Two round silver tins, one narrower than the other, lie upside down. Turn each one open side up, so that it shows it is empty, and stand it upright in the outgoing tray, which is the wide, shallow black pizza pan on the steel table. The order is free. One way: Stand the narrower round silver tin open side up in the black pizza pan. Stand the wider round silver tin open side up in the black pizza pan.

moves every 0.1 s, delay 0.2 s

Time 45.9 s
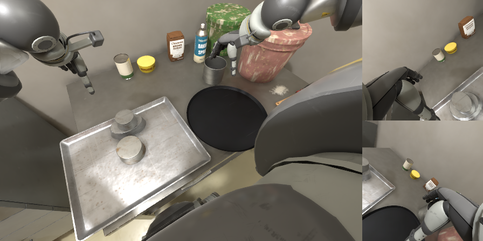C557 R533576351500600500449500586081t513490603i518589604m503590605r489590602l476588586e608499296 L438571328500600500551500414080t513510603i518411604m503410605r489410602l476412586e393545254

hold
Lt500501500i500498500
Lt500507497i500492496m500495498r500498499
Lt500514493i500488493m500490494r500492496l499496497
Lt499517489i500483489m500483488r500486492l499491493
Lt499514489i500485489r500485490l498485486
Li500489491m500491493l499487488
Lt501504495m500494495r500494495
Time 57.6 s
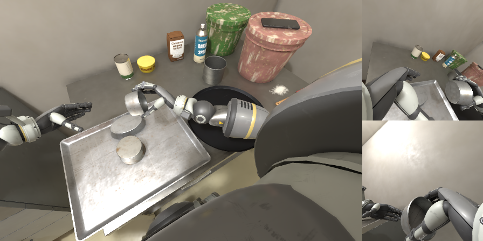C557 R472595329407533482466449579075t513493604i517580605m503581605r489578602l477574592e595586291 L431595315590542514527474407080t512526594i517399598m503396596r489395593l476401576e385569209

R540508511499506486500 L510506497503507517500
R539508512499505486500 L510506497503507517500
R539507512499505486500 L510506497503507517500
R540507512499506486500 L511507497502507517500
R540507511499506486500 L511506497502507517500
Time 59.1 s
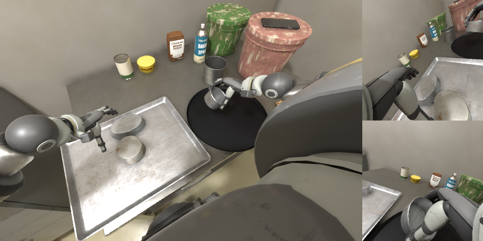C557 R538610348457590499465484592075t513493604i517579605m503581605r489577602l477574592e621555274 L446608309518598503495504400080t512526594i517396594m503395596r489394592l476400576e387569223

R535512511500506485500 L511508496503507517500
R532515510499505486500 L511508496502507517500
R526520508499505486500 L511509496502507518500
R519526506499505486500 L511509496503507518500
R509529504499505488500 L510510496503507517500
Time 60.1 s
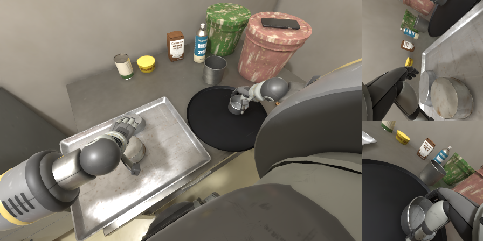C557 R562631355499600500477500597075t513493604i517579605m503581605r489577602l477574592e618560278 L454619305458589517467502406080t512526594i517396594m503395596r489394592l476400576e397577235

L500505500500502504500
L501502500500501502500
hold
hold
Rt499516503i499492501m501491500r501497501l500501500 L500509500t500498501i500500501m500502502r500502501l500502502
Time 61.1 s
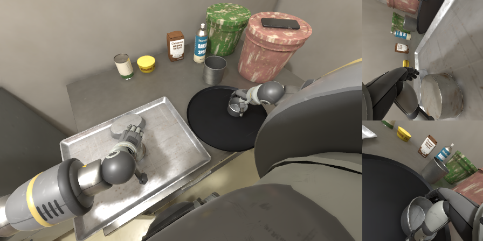C557 R562634355500600500478500597077t512491603i518580605m503582605r489578602l477575592e618561278 L455630305449584520462499407080t512522597i517399597m503400600r489399596l477404580e400581235

Rt500497499i500503500m500503500r500504500l500503499 L500510500t500498501i500505503m500506503r500504503l500504503e502503499
Rt500492497i500506500m500509500r500508500l500508497 L501504500500500500500t500497502i500506503m500505503r500503503l500504503
Rt502488494i500514495m500514496r500512498l500513494 Lt500502499i500505503m500505502r500504503l500505503
Rt499491495i500512495r500515496l500513493 Li500504503m500505502r500506503l500504503
Rt499496498i500507496l499512492 Li500504502m500501500r500507502
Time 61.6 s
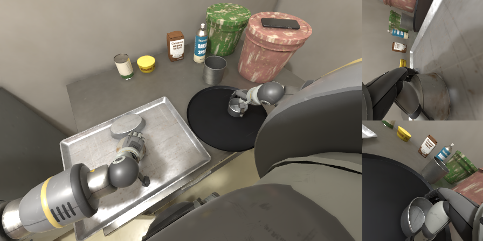C557 R562634355500600500478500597081t513486601i518587605m503588605r489585602l477580590e618561278 L455636305450584520463500407080t512519599i517407602m503408604r489405600l477411585e401582234

Rt499500500i500504497 Lt500493503i500502500
Rt501502501l500503497 Lt501488505i500502500m500502500r500503500
Rt501502501 Lt501490504i500498498m500502500
Rt502502501 Lt500495502i500499500m500502501r500502500
Rt500501501 Li500502500m500503501
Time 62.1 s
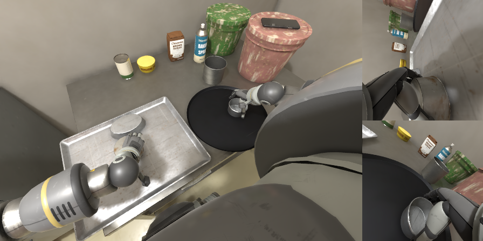C557 R562634355500600500478500597081t513480599i517593603m503597601r489598598l477591583e618561278 L455636305450584520463500407080t513514601i517411604m503411605r489413602l477416588e401582235

Ri500503497 Lt500493502i500506502m500506501r500503501l500501501
Lt500492502i500506502r501504501
R500498500t499501500m500499500r500499500 L499498500500500499500t499490503i500506502m500508500l500502501
R500488500500499502500t500498498i501506496m500503498r500502498l499505496 L499487500499498496500t499489503i500507502
R499476500500498505500t500494496i501511493m500506496r500506496l499509493 L499474501498496493500t499488503i500507502
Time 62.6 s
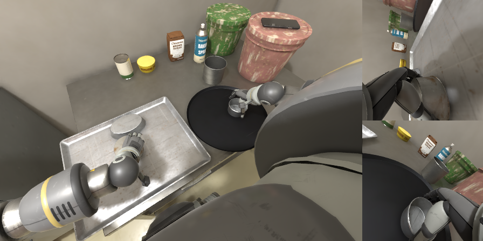C557 R562634355500600500478500597081t513482600i517593603m503597601r489598598l477591583e618561278 L455636305450584520463500407080t513513602i517412605m503412605r489413602l477417588e401582235

R492467497501496509500t500491494i500512491m500510493r500509494 L498465502497494489500t499486503i500507502
R483465494501495513500t500491493i500512491m500509493r500509494l498509491 L496464503496492486500t499485503i500506501m501507500r500504501l500501501
R472471491501494516500i500507493r500506495 L493471505496491484500t498484503i499507502m501508501e489485499
R465480489501494517500i500503496 L492478506496491484500m501509501r500505501
R461486488501494517500i500501499 L491483507496491484500
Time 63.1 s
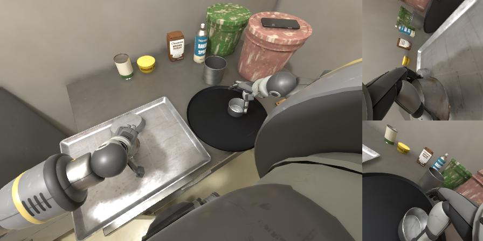C557 R556619353484599501472494596081t513472593i518606594m503607594r489607592l476600576e621554274 L453621306465593511473501404080t513512602i518416606m503413605r489413602l477419589e396576234

R459488488501493517500 L492486506495490483500t498485503
R458489488501493517500 L491488506495490483500
R458490487501493517500l499502498 L490488507496491484500
R458491487501494517500 L491488507496491484500
R458490487501494518500 L491488506495491483500
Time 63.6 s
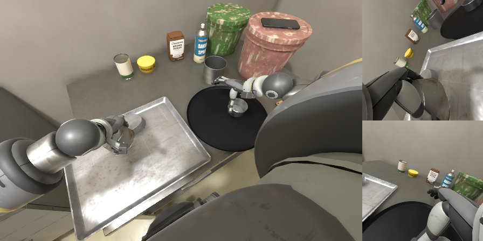C557 R534611347454589499464482592081t513471591i518608592m503608593r489609590l475602574e619557276 L450613309494600499491498400080t513512602i517416606m503414605r489414603l477420590e392572231

R458490488502494518500l500501499 L491489506495491483500t498486502i500506501
R458491488502493517500 L490489506496490484500
R458491487501493517500 L490489506496490484500
R458491488501494517500 L491489506495491484500
R458491488501494517500 L491489506495491484500t497489502m501511501r501507501
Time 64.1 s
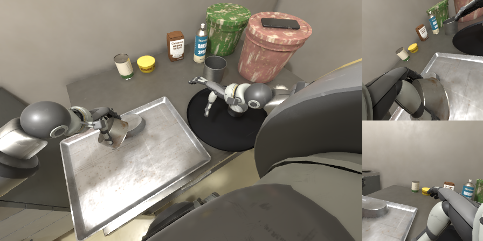C557 R510606340429570494461468586081t513471591i518608592m503608593r489609590l475604572e613567281 L446607312525596492507490401080t513510603i518415606m503413605r489413602l477420590e390570228

R458490488501493517500 L491490506496490484500
R458491488501493517500 L491490506496490483500
R457491487501494517500 L491489505496491483500e497497495
R457491487501494517500 L491489505496491484500
R457491488501493517500 L491490505495491484500
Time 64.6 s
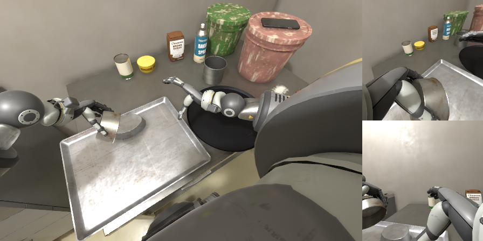C557 R486600333412544486464454581081t513471591i518608592m503608593r489609590l475604572e601579290 L442600315555583492519478404080t513511603i518416606m503413605r489413602l477420590e388570225

R457492488501493517500 L492490506495491483500
R457492488501494517500 L491490506496491483500
R459492488501494516500 L492490504496491484500
R463492489501494515500 L492491504496491486500
R471494492501495512500 L494493504497493489500t498487502m500509500r501507502
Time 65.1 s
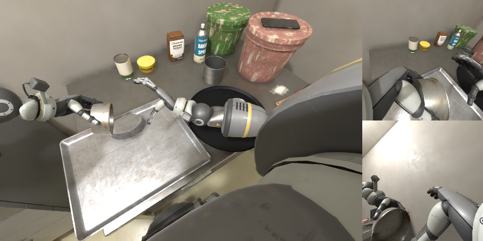C557 R463594326404515475472441576081t513471591i518608592m503608593r489609590l475604572e582590299 L438594318579561497525463411080t512511603i518416606m503413605r489413602l477420590e388570222

R479496494501497508500 L496496502498495492500
R489498497 L499498501499498496500
R497499499
R501500500500500500500
hold
